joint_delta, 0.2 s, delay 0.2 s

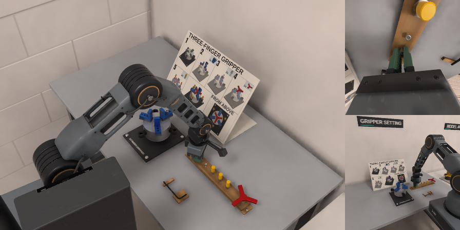R joints 87 53 95 -1 31 55, 81 -481 35, 0 -1 -100, -61 79 -1, 9. Torso joints 564. Base. Camera -637 24 1162, 61 -34 -72, -49 -87 -1

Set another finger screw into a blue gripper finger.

R500481508500511500491 B500500500
